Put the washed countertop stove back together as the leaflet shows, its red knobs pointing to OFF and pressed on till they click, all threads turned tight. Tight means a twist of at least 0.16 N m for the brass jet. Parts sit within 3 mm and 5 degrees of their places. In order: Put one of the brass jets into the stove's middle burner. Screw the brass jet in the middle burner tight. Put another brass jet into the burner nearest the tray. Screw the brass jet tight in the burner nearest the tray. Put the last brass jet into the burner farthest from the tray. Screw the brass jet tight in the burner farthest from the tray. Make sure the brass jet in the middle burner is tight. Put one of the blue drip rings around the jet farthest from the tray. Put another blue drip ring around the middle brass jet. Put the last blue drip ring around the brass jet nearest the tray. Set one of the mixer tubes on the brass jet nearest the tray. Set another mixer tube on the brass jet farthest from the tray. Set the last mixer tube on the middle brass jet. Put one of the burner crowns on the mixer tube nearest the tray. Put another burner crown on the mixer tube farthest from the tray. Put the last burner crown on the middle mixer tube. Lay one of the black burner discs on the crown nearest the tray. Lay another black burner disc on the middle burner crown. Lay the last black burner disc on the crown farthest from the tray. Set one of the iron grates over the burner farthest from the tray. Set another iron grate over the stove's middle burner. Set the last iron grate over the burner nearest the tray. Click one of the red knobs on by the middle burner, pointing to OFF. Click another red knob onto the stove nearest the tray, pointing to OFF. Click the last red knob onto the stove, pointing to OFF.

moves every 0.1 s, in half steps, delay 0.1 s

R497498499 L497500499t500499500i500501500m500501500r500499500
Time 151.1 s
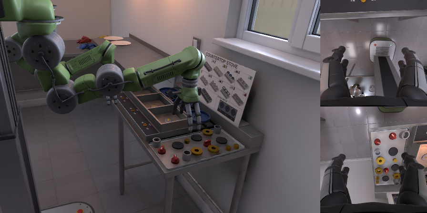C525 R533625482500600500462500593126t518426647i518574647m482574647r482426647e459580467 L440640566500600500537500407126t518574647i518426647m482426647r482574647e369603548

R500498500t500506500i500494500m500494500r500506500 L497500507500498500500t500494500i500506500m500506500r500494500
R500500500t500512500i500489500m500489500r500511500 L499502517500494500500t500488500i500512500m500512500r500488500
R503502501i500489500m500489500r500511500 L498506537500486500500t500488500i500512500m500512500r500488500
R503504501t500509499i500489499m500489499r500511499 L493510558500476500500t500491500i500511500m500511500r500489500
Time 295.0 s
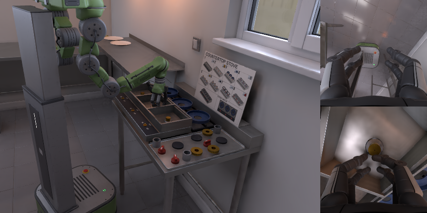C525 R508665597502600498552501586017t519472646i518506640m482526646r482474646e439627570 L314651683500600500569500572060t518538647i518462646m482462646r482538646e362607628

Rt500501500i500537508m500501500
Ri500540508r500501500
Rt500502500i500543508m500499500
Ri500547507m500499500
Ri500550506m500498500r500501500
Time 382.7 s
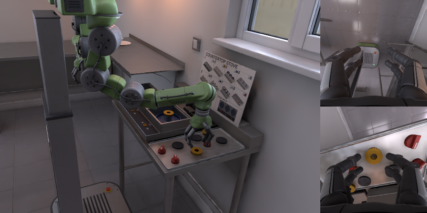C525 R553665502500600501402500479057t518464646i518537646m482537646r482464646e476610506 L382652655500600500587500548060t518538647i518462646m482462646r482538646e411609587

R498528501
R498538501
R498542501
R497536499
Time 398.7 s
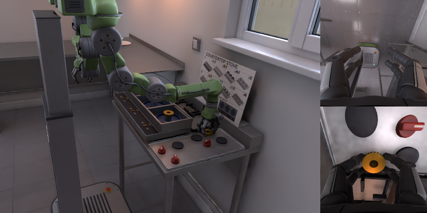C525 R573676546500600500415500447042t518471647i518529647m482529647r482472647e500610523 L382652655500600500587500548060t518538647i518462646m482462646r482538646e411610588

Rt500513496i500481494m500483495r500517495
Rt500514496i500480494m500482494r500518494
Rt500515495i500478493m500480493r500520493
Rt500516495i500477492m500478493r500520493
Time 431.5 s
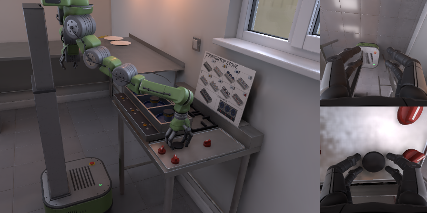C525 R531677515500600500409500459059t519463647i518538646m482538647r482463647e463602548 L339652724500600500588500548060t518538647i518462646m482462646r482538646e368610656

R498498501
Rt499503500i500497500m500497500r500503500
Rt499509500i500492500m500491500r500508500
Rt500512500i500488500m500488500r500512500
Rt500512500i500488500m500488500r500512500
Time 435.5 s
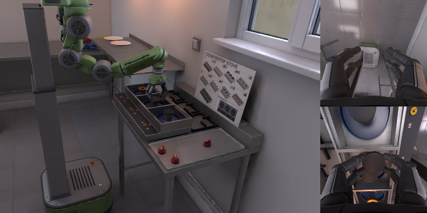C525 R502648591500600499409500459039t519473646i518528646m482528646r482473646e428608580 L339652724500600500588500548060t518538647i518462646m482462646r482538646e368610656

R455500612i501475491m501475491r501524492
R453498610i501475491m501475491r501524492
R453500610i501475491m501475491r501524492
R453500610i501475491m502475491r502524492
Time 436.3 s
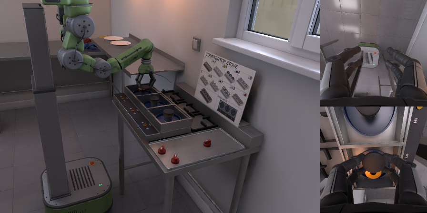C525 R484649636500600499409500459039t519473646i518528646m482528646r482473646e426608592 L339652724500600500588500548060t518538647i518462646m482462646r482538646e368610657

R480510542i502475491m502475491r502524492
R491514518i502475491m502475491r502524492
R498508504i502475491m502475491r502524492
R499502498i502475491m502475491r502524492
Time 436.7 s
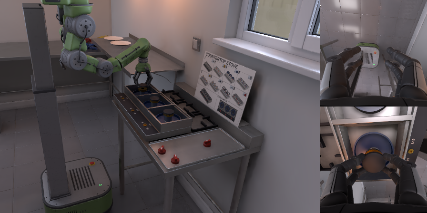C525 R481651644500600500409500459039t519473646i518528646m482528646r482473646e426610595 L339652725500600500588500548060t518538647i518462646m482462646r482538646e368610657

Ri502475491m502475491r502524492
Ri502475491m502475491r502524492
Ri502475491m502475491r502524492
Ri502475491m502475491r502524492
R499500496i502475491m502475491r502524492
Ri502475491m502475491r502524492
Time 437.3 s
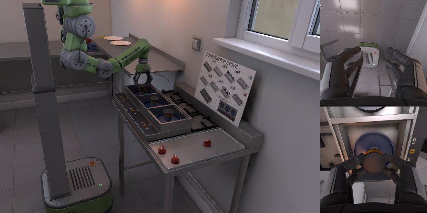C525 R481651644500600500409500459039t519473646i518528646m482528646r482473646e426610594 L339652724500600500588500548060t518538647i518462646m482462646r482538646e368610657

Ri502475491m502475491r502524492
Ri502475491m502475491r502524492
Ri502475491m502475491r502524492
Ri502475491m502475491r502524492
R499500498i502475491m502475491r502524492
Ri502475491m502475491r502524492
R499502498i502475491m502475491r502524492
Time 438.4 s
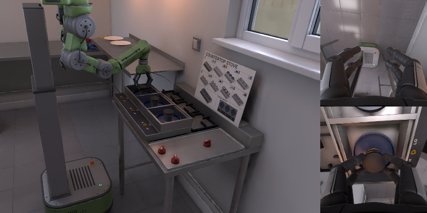C525 R481653644500600500409500459039t519473646i518528646m482528646r482473646e426612594 L339652724500600500588500548060t518538647i518462646m482462646r482538646e368610657

R498508497i502475491m502475491r502524492
R499506498i502475491m502475491r502524492
Ri503475491m503475491r503524492
Ri503475491m503475491r503524492
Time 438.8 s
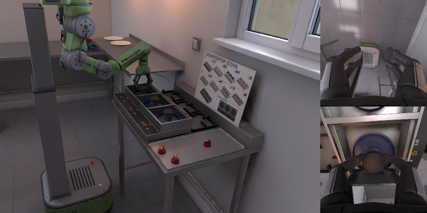C525 R481655644500600500409500459039t519473646i518528646m482528646r482473646e426612594 L338652724500600500588500548060t518538647i518462646m482462646r482538646e368610657

Ri503475491m503475491r503524492
Ri503475491m503475491r503524492
Rt499509498i501487497m501487497r501512497
Rt500499500i500499500m500499500r500501500
Ri500501500m500501500r500499500
Rt500499500i500501500m500501500r500499500
Rt500499500i500502500m500502500r500499500
Rt500498500i500502500m500502500r500498500
Rt500492500i500507500m500507500r500493500
Rt499491500i500508500m500507500r500492500
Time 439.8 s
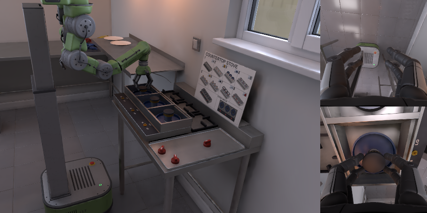C525 R481655644500600500409500459048t519469647i518532646m482532647r482469647e426612594 L339652724500600500588500548060t518538647i518462646m482462646r482538646e368610657

Rt499495500i500505500m500504500r500494500
Ri500501500r500498500
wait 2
R499492498i500499500
R499482498
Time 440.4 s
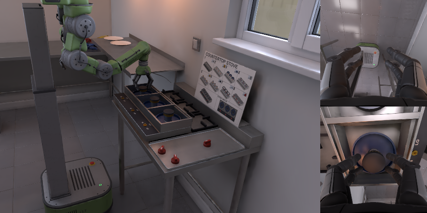C525 R481655644500600500409500459057t518463647i518537646m482536647r482464647e426612594 L339652724500600500588500548060t518538647i518462646m482462646r482538646e368610657

R508474504503508501500
R525474512507522503500
R552480523509542503500t500506500i500495500m500494500r500506500
R575490537512560504500t500511500i500489500m500489500r500511500
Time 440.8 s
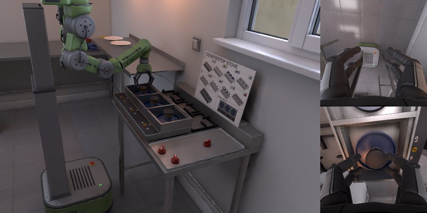C525 R485650646499600503405500469057t518464647i518536646m482536647r482464647e431610597 L338652724500600500588500548060t518538647i518462646m482462646r482538646e368610657

R590496545516570502500t500512500i500488500m500488500r500512500
R594498548518574498500t500513500i500488500m500488500r500512500
R594500548518576495500t500506500i500494500m500495500r500505500
R593502549519578492500t500505500i500495500m500495500r500505500
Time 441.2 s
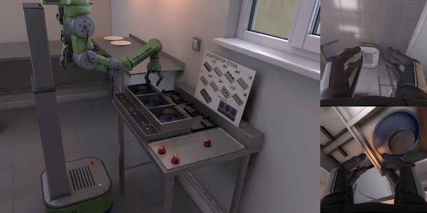C525 R503650656502599513402500518030t518478647i518524647m482523647r482477647e445611605 L339652725500600500588500548060t518538647i518462646m482462646r482538646e368610657

R593506549518578491500t500503499m500497499r500503499
R593512549517578489500t500508497i500490497m500489497r500511497
R591522550514576486500t500502500i500499500m500498500r500502500
R585534549513572484500t500505499i500492498m500492498r500508498
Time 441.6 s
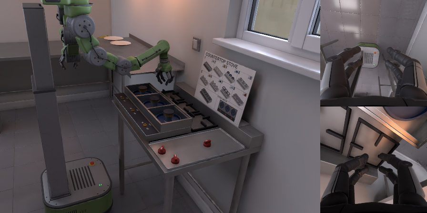C525 R523652666516597518426500567017t518484645i518517645m482517645r482483645e454607611 L338652724500600500588500548060t518538647i518462646m482462646r482538646e368610657

R570544540512560485500t500496502i500502502m500503502r500497502
R547552527508542487500t500497501i500502501m500503501r500497501
R524550515504524492500
R509538506
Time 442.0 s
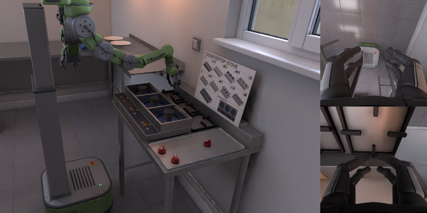C525 R537662674530594514456500590019t518482647i518518646m482518646r482483646e458603617 L339652725500600500588500548060t518538647i518462646m482462646r482538646e368610657

R500520500502502496500
hold
hold
R499500498
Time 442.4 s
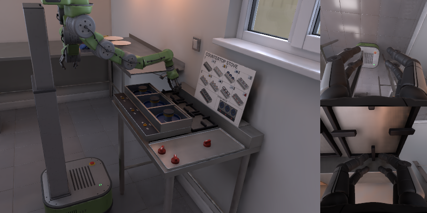C525 R538665674532594515458500591021t518481647i518519647m482519647r482481646e457604617 L338652724500600500588500548060t518538647i518462646m482462646r482538646e368610657

hold
hold
R498504497e501516502
R498512497
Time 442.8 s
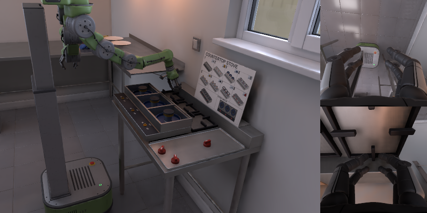C525 R538666674532594515458500591021t518481647i518519647m482519647r482481646e457605617 L339652725500600500588500548060t518538647i518462646m482462646r482538646e368611657

R498526497
R502532499500500500500
R499540498
R499534498
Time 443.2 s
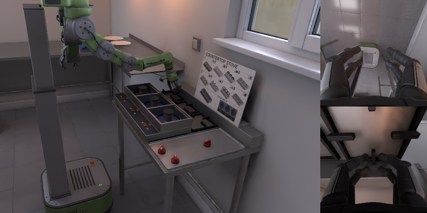C525 R538673674531594514458500591021t518481647i518519647m482519647r482481646e458606617 L339652724500600500588500548060t518538647i518462646m482462646r482538646e368611657

R498524497
R499512498
hold
hold
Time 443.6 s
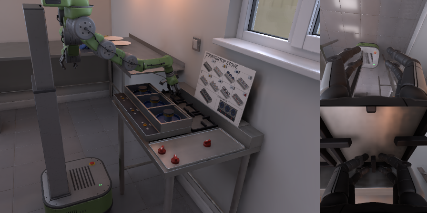C525 R538676674532594515458500591021t518481647i518519647m482519646r482481646e458605617 L338652724500600500588500548060t518538647i518462646m482462646r482538646e368611657

hold
Rt500503500i500497500m500498500r500502500
Rt500506500i500495500m500496500r500504500
hold
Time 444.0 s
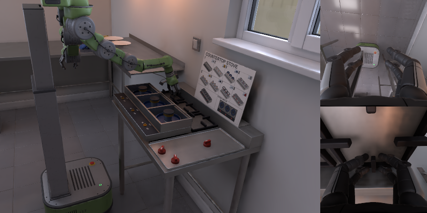C525 R538676674532594515458500591017t518484647i518517647m482518646r482482646e458606617 L338652724500600500588500548060t518538647i518462646m482462646r482538646e368611657

Rt500506500i500495500m500496500r500504500
Rt500506500i500495500m500496501r500504501
Rt500505500i500495500m500496501r500504501
Rt500501499i500495500m500496500r500504500
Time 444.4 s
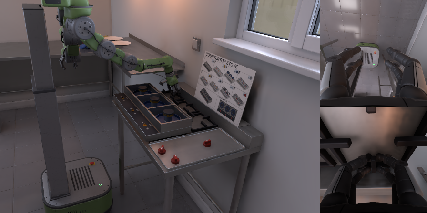C525 R538676674532594515458500591006t518490648i518512647m482514647r482486647e458606617 L338652724500600500588500548060t518538647i518462646m482462646r482538646e368611657

Rt500500499i500499500m500495500r500505500
Rm500494500r500506500
Rt500506498i500492497m500494498r500506498
Rt500517492i500477488m500480489r500521489
Rt500526486i500465478m500467479r500533479
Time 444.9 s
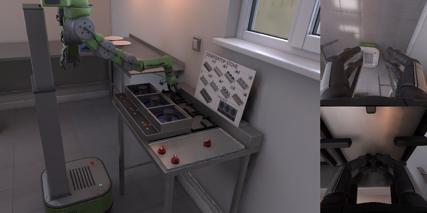C525 R538676674532594515458500591003t518490647i518510647m482511647r482489647e458606617 L338652724500600500588500548060t518538647i518462646m482462646r482538646e368611657

Rt500528483i500462474m500464475r500537475
Rt500526484m500464477r500535477
Ri500464475
Ri500465476
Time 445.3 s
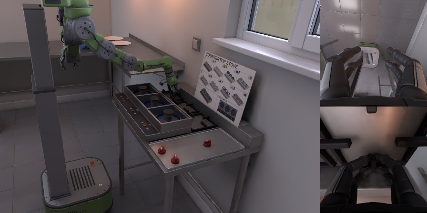C525 R538676674532593515458500591000t518492646i518507646m482510645r482491645e458606617 L339652724500600500588500548060t518538647i518462646m482462646r482538646e368611657

hold
hold
R498488497
R498474497
R500444500
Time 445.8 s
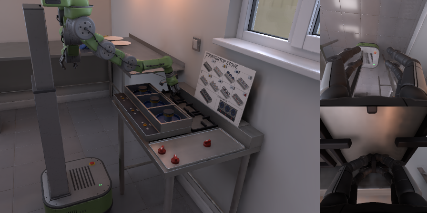C525 R537676674532594515458500591000t518493646i518508646m482510645r482491645e457607617 L339652725500600500588500548060t518538647i518462646m482462646r482538646e368611657

R501412502
R500394500
R495384496
R492394496i500464475m500465478
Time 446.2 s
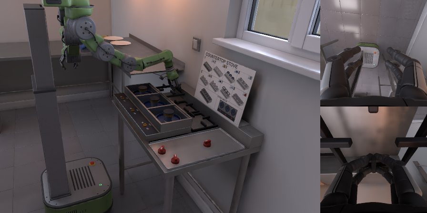C525 R538661674532593515458500591000t518493646i518508646m482510645r482491645e457606616 L339652724500600500588500548060t518538647i518462646m482462646r482538646e368611657

R484418491
R459448479
R436462466
R416476453
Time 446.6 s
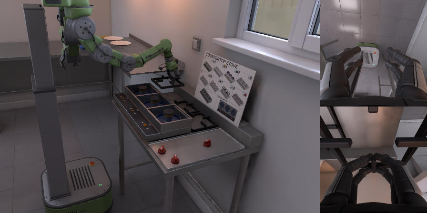C525 R532647671532593515458500591000t518493646i518508646m482510645r482491645e452610613 L339652725500600500588500548060t518538647i518462646m482462646r482538646e368611657

R407484447498500504500
R401490446
R402492447
R406494450
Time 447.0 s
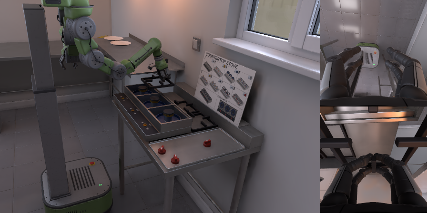C525 R513646660532593515458500591000t518493646i518508646m482510645r482491645e437620603 L338652724500600500588500548060t518538647i518462646m482462646r482538646e368611657

R413498452499498506500
R427506460
R446514469
R469516482
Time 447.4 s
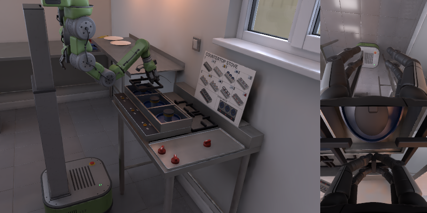C525 R495648651531594516457499590000t518493646i518508646m482510645r482491645e426626594 L339652724500600500588500548060t518538647i518462646m482462646r482538646e368611657

R488516493
R496508498i500464474
R497500499498500504500
hold
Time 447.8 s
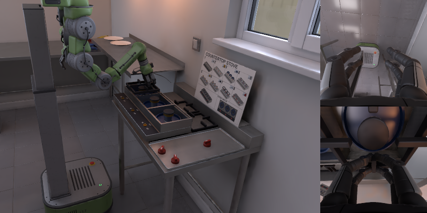C525 R494651650531594515457500590000t518493646i518508646m482510645r482491645e424627593 L339652725500600500588500548060t518538647i518462646m482462646r482538646e368611657

R496494498498500504500
hold
R498494497498500504500
R499496498498498504500
